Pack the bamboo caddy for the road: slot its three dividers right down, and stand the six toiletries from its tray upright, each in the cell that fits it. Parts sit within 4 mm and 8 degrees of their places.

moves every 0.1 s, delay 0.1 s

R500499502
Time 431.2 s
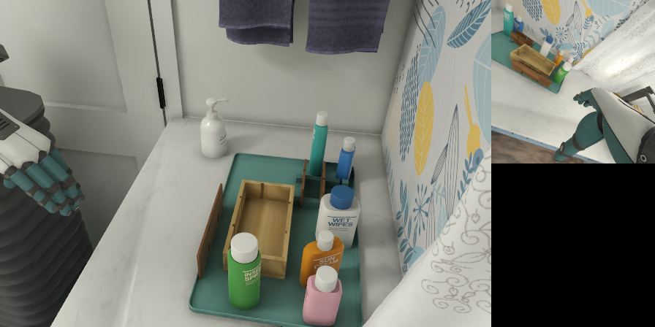C539 R428608364500600500596500471096t515488623i521606624m504606625r487607622l472604602e339513358

hold
Ri501500500r500489501l500498501
R500498501i502500500m501500500r500458494l502476507
Rm502500500r502436467l506446496
Rm502500500r503448447l507438468
Ri501500500r502476454l504461454
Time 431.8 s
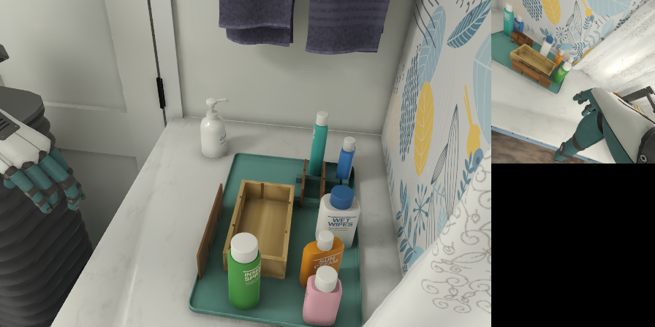C539 R428608364500600500596500471096t515488623i523605624m505606625r488552604l476565606e339513358

Rr501496475l502487462
Rr500500493l500501484
Rl501500495
R500496502r500500498
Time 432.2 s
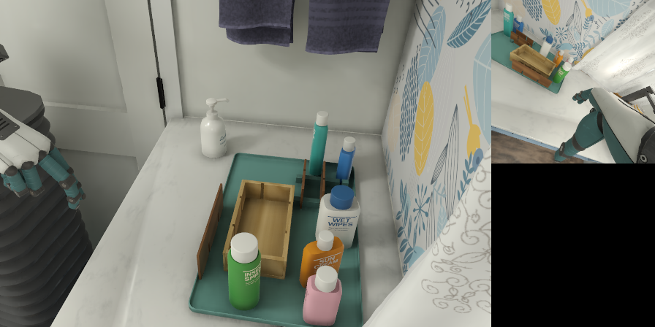C539 R428608364500600500596500471096t515488623i524605624m506606625r490540568l478539562e339513358

R500489502l500500498e498493498
R499480502e497484498
R499471501l500500499e496476498
R499471501e497475498
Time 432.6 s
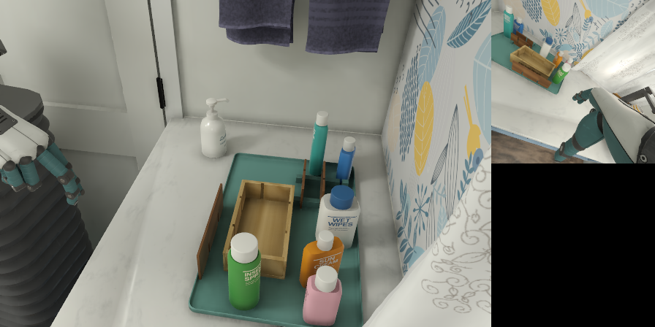C539 R428603364500600500596500471096t515488623i524605624m506606625r490540566l478539560e338506359

R500473501e498477498
R500477501e499479496
R501481501e500483493
R501488501e501490491
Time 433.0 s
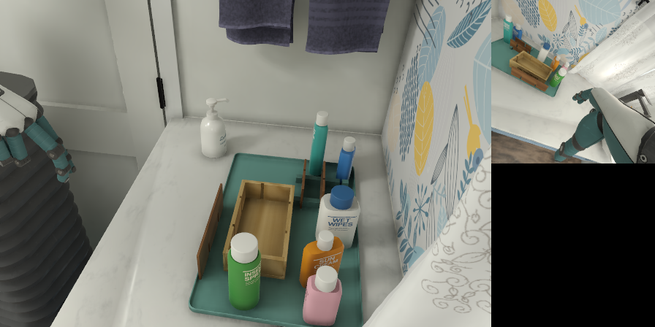C539 R427593364500600500596500471096t515488623i524605624m506606625r490540566l478539560e338497359

hold
R500500502500500500500
hold
hold
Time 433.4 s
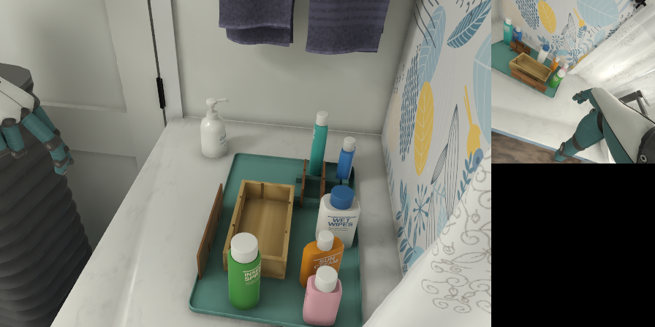C539 R427592363500600500596500471096t515488623i524605624m506606625r490540566l478539560e339496358

hold
B500500501
B501500508
B503499519
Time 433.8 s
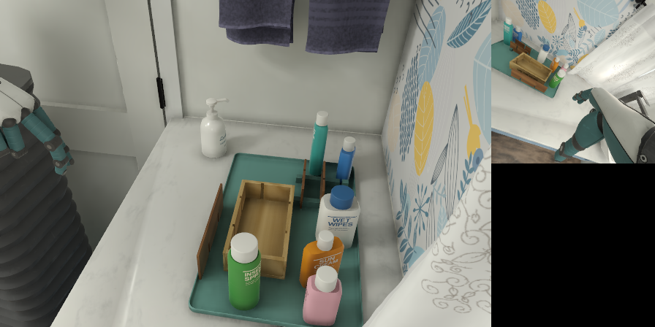C539 R428592364500600500596500471096t515488623i524605624m506606625r490540566l478539560e340496358

B505499532
B507499543
B508499554
B509498562
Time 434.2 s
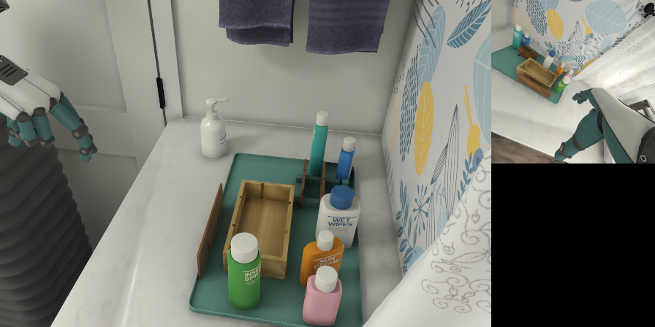C539 R438591372501600500598499481096t515488623i524605624m506606625r490540566l478539560e353496358

B510498570
B511498575
B512499580
B513499581
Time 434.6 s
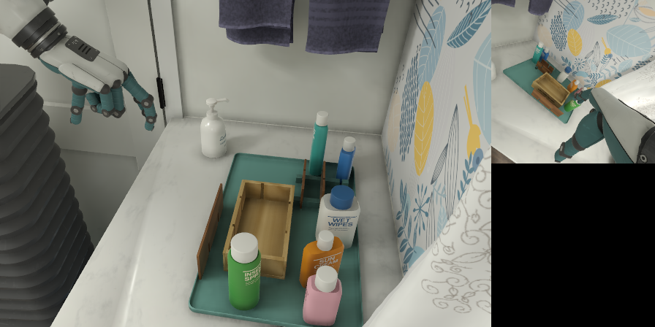C539 R456592393500600500600500501096t515488623i524605624m506606625r490540566l478539560e377496362

B513498581
B512498578
B511498574
B510499568
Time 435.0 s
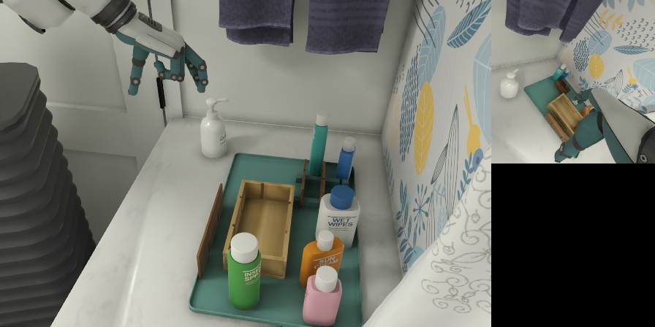C539 R472592420500600500597500525096t515488623i524605624m506606625r490540566l478539560e401496372

B509499560
B507499552
B506499541
B504499530
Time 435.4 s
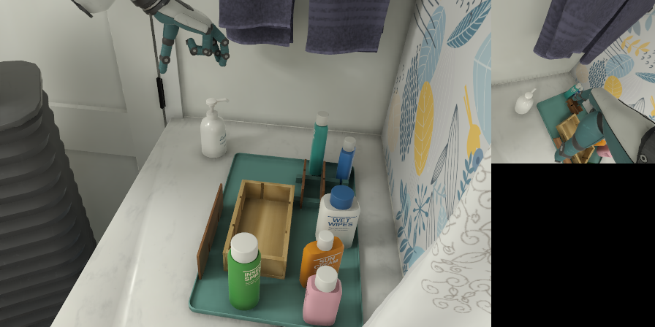C539 R479592442500600500591500540096t515488623i524605624m506606625r490540566l478539560e416496381

B503499517
hold
hold
hold
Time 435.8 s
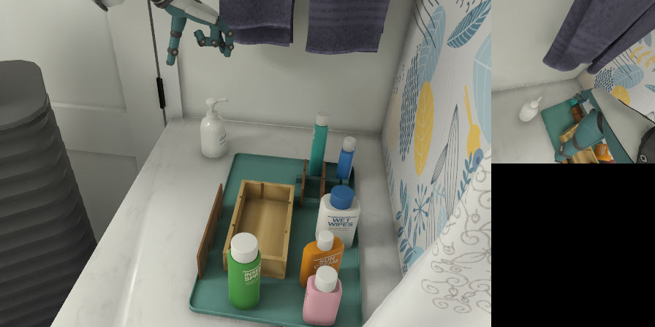C539 R480592448500600500590500544096t515488623i524605624m506606625r490540566l478539560e419496383

hold
hold
hold
hold
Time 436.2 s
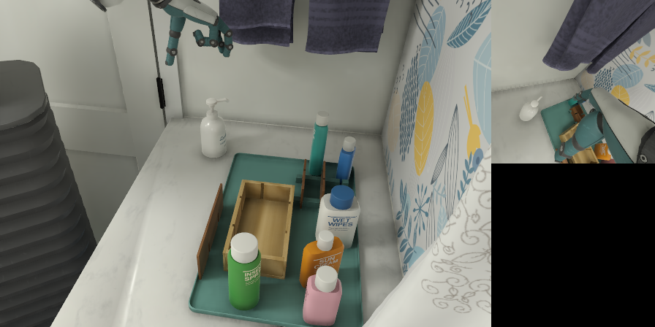C539 R480592448500600500590500544096t515488623i524605624m506606625r490540566l478539560e419496383

hold
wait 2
R499498501
R501497500500500499500
R503495499
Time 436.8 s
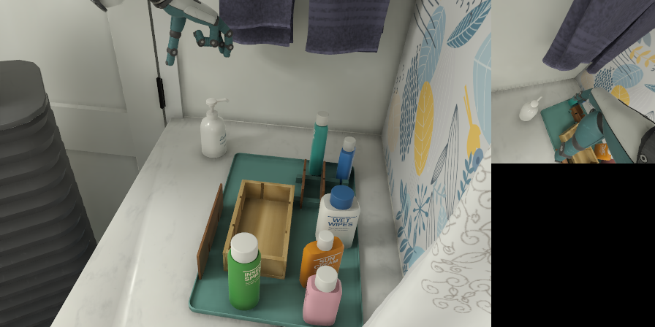C539 R480591448500600500590500544096t515488623i524605624m506606625r490540566l478539560e419496382

R506493498501501498500
R509490496502501497500
R512488494502502495500
R515486491502502495500
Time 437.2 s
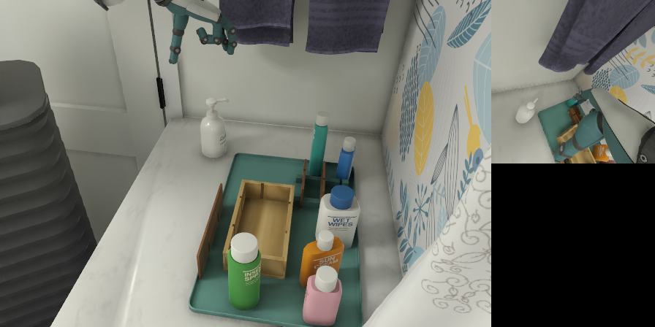C539 R483589446503600502590496543096t515488623i524605624m506606625r490540566l478539560e419498378

R516485489502502494500
R518483487503502494500
R520482485503503493500
R522481482503504492500
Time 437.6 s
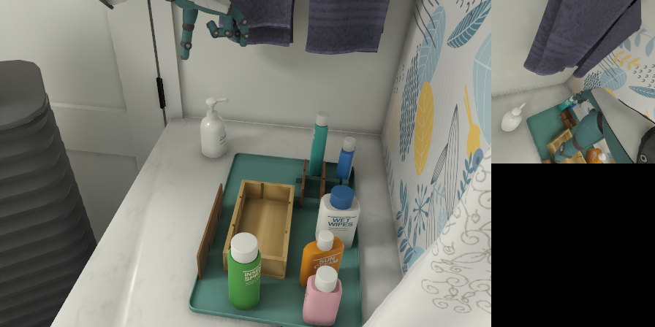C539 R489584442510599505591489541096t515488623i524605624m506606625r490540566l478539560e418501372

R523481479503505492500
R524482476503505492500
R524482473503505493500
R524484469503506493500
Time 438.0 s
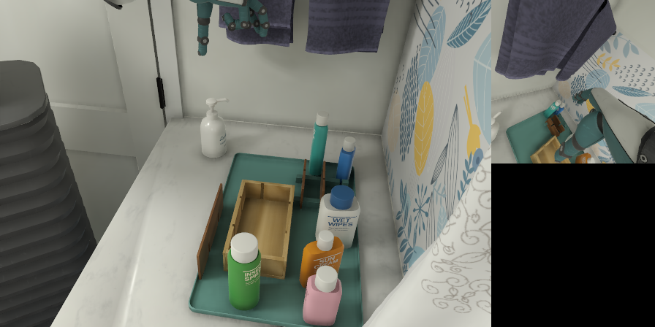C539 R500577433522597509591477534096t515488623i524605624m506606625r490540566l478539560e418512358

R523486466503507493500
R522490465503508494500
R522493463503509495500
R521497462503509496500
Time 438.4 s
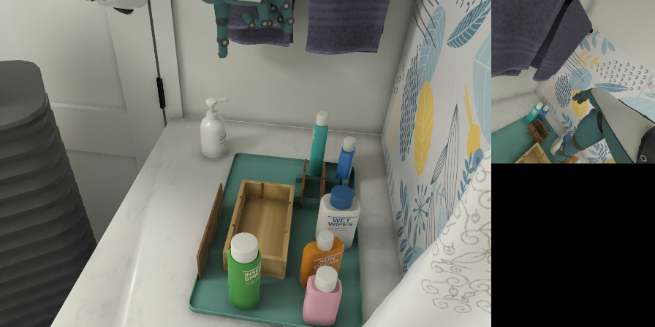C539 R508572421530595511591469526096t515488623i524605624m506606625r490540566l478539560e417523350

R520502461503509497500
R518507461503509498500
R516512463503509499500
R514518465503508501500
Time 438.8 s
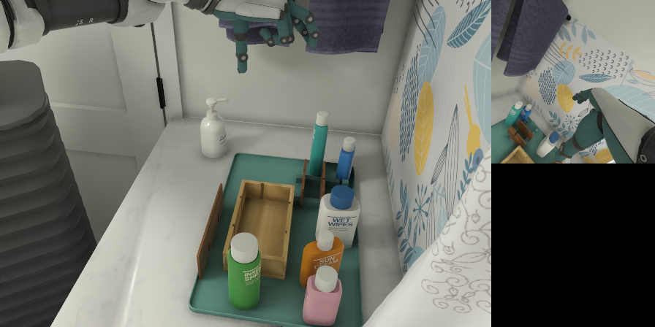C539 R517574403535593511593464512096t515488623i524605624m506606625r490540566l478539560e417547341

R514521469504508502500
R514522475505507501500
R517520482508506500500e505557506
R519516489511504498500e507554512
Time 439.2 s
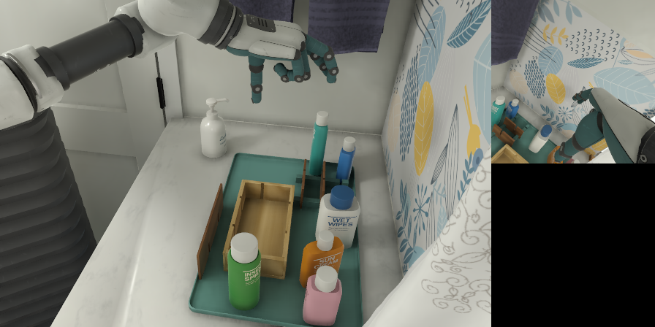C539 R523582392535593514594465500096t515488623i524605624m506606625r490540566l478539560e419570341

R523511494514504496500
R524511499515504494500
R525510501514504495500
R525512501512505497500
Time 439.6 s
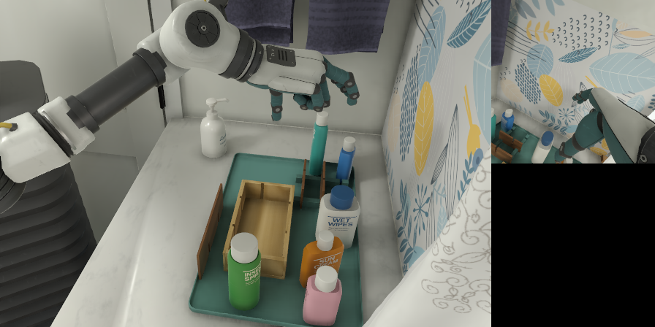C539 R532587390540587529592461488096t515488623i524605624m506606625r490540566l478539560e423589349

R524516501510506500500
R523520502507507502500
R521523505505507505500
R518525511504505508500
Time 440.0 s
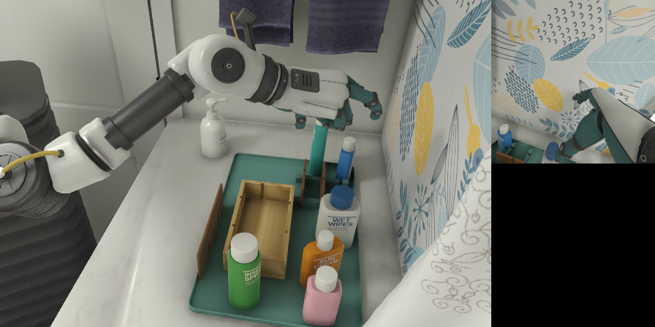C539 R541593390542583536591464478096t515488623i524605624m506606625r490540566l478539560e428599360

R515524517503504509500
R512522524502502509500
R510520530502500509500
R508517535502498510500
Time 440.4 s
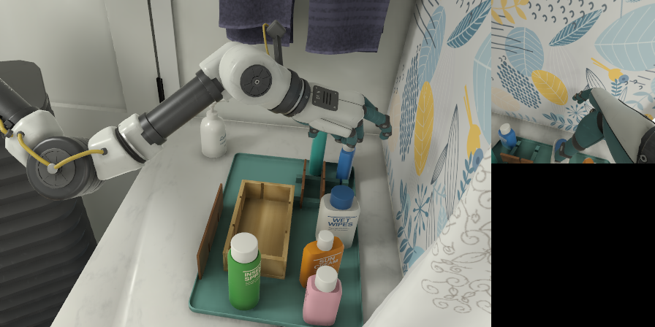C539 R547603396534586538593475471096t515488623i524605624m506606625r490540566l478539560e436605377

R505513537501497509500
R503509538500497508500
R501507538500496507500
R500505536500496507500
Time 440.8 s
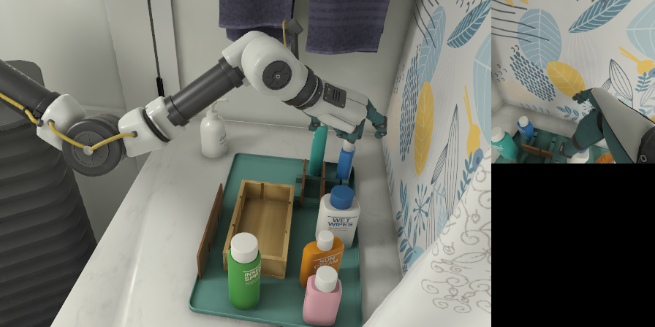C539 R550610412521589541596489475096t515488623i524605624m506606625r490540566l478539560e443605396

R498503534500495506500
R498501530500496505500
R497499526500496504500
R497498521500497504500
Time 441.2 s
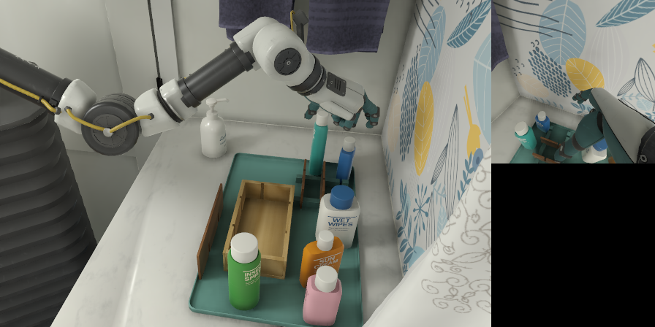C539 R550612424511590542598497481096t515488623i524605624m506606625r490540566l478539560e446602406

R497498516499497503500
R497498511
hold
R498498502
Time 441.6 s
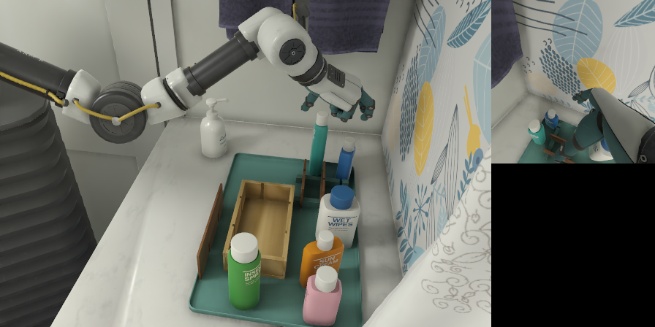C539 R549612430507591541599500484096t515488623i524605624m506606625r490540566l478539560e447601409

hold
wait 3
R497496501
hold
R497496501
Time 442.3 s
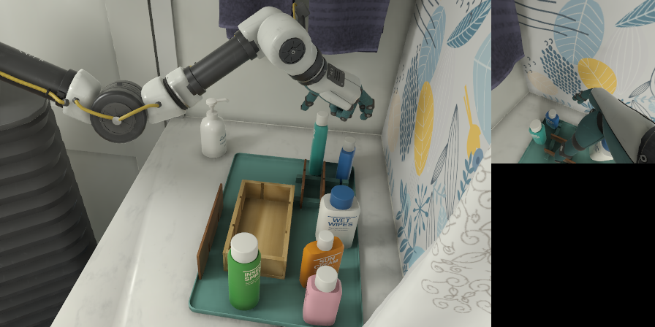C539 R549612430507591542599500484096t515488623i524605624m506606625r490540566l478539560e447601409

hold
R498498501
hold
R498500501t500506501i500491501m500493500
R498505501t500512501i500485501m500488500
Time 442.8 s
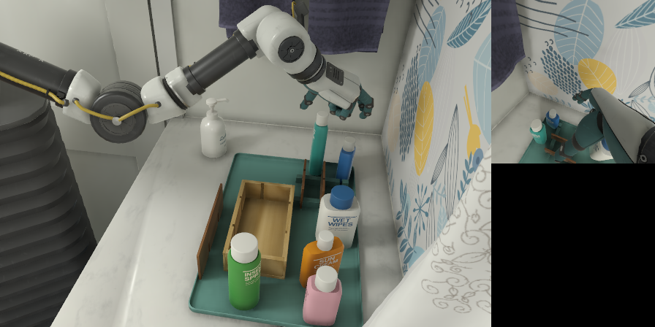C539 R549612430507591541599500484096t515489623i524603625m506605625r490540566l478539560e447601409

R498514500t500512501i500486501m500488500
R499529500t500513500i500489500m500488500
R499542500t500512500i500489500m500488500
R498553501t500513500i500489500m500488500
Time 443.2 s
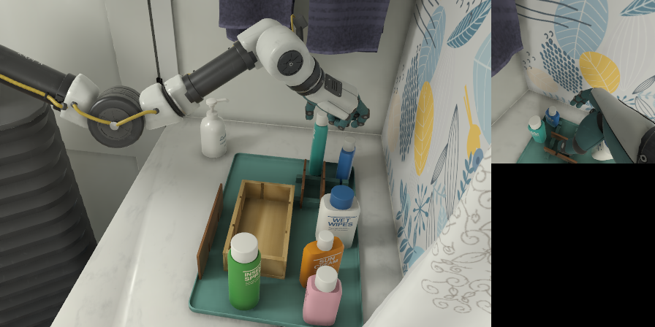C539 R549622430506591541599500484067t515505624i524586626m506589625r490540566l478539560e445605409

R498556501t500513500i500489500m500488500
R498554501t500511500i500488500m500488500
R499548500t500510500i500488500m500488500
R499536500t500509500i500487500m500488500
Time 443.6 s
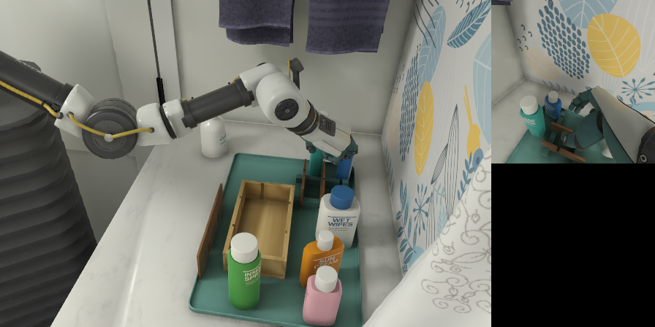C539 R549644430506591541599500484039t515519624i524571626m506574625r490540566l478539560e441611409

R499522500t500509500i500494500m500488500
R498509500t500510500i500495500m500495500
Rt500503500m500496500
Rt500504500
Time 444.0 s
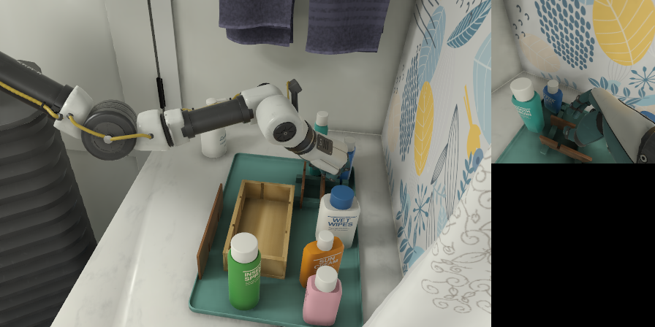C539 R549650430507591542599500484020t515529624i524563626m506564626r490540566l478539560e440611410

Rt500503499i500497499m500496499
R498498501501500500500t501512497i499493498m500493498r500501498l501500498
Rt500501500i500500499m501500500r500501500l501500500
Rm500502501
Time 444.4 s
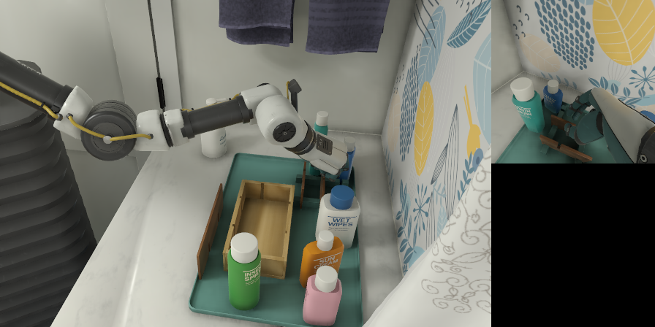C539 R549650430506590542599500484007t516536623i523558624m506559624r490540565l479539559e440612410

R499497500i501504501r500500501l500500501
Rt500499501m500499500
R499502500t500504500i500497501m500495500
R499511499499500499500t500506500i500495500
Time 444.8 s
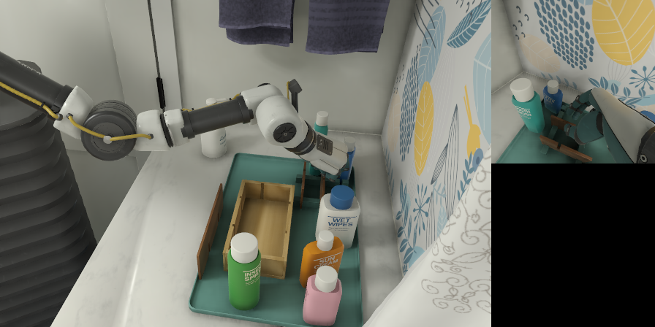C539 R549650430507590542599500484015t515532625i524562625m506561625r490540566l479539560e440611410

R499516499t500506500i500495500m500495500
R499517500499501500500t500505500i500494500m500494500
R499511500t500504500i500495500
Rt500500499i500494500m500499500
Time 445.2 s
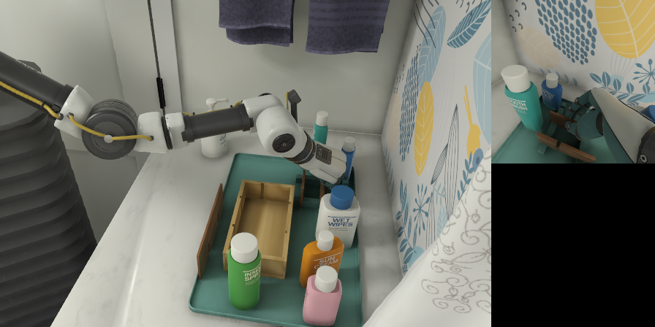C539 R549657430507591541599500483003t515537625i524555626m506555626r490540566l479539560e441611411

Rt500504498i499498499m500498498
Rt500509497i499497498m500496497r500500498l500500499
Rt501514496i498497498m500494497r500500497l501500497
R498498501i499496498
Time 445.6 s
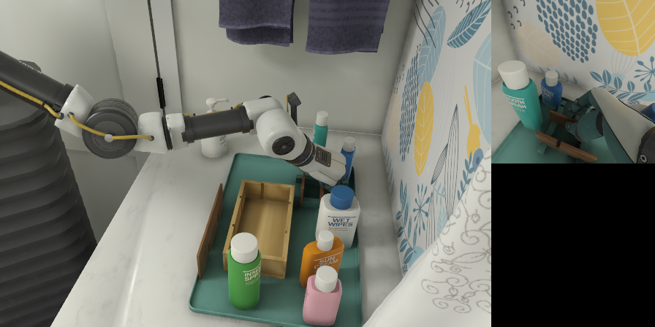C539 R549658429507591541599500483001t515538624i524555625m507554625r490540564l479539559e441611411

Ri499495498r500500497
Rt501511496r500500497l501500497
hold
R498496500r500500497
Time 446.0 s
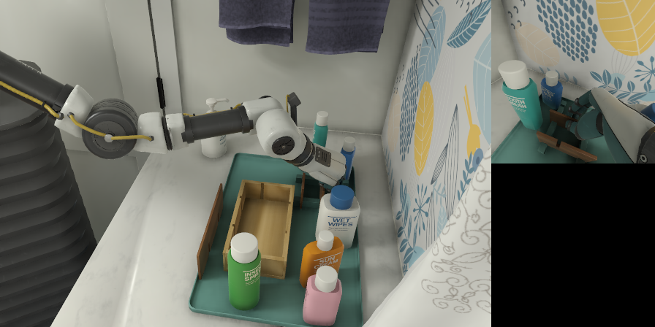C539 R549658430507591541599500483001t515539624i524555625m507555625r490540561l479539555e440611411

R498490500r500500497l500500498
R498480500
R497466499500501500500
R495455497500503500500m499493497r500501498l500501498
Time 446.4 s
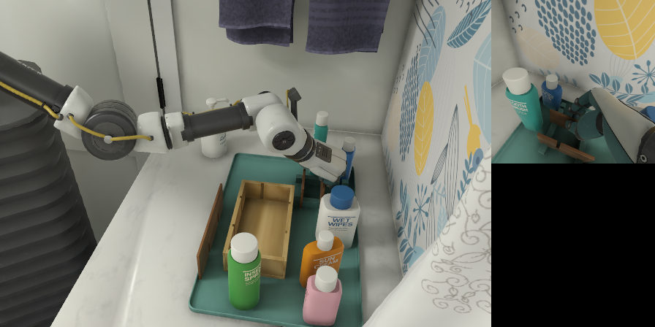C539 R549652429507591541599500483001t515539624i524555625m507555625r490540558l479539553e440612410

R489455491500510500500
R483465486501516500500
R479477483501521500500r499501499l500501499
R479486482501521499500
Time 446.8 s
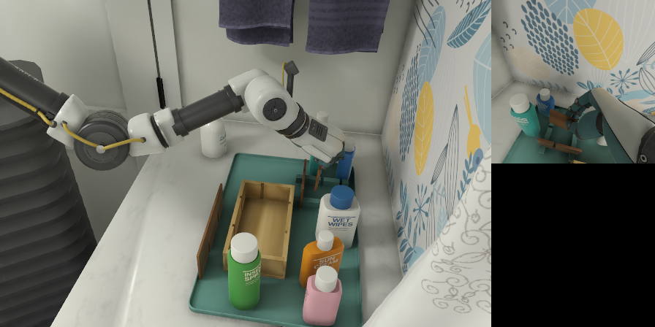C539 R544638425515590540594500465000t515539624i524555625m507554625r490541557l479540551e436617405

R480492482501521499500
R480495482501521500500r500502499l500501500
R480496482501522500500
R479498483501522500500
